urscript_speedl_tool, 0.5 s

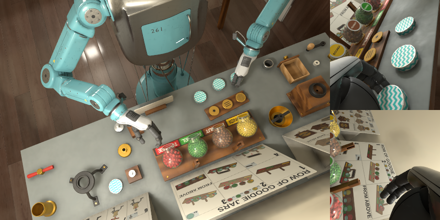R -97 810 184, 26 77 -58, 87 -45 -20, 52, tips 15 13 124, 21 81 126, 4 81 125. L 278 997 524, 0 100 1, 34 -1 94, 53, tips 15 -12 125, 21 -80 126, 4 -79 125. Base. Camera 1853, -5 94 35, 100 6 0

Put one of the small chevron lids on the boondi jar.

speedl(in_tool([0.000, 0.000, 0.000, 0.00, 0.00, 0.00]), a=5) # right
rq_move(139) # right
set_thumb([0.000, 0.011, 0.001]) # right
set_index([0.000, -0.005, -0.001]) # right
set_middle([0.000, -0.007, 0.000]) # right
speedl(in_tool([0.000, 0.000, 0.000, 0.00, 0.00, 0.00]), a=5) # left
rq_move(162) # left
set_thumb([0.002, -0.036, -0.006]) # left
set_index([-0.002, 0.021, -0.004]) # left
set_middle([0.000, 0.005, -0.002]) # left
set_base([0.000, 0.000, 0.000])
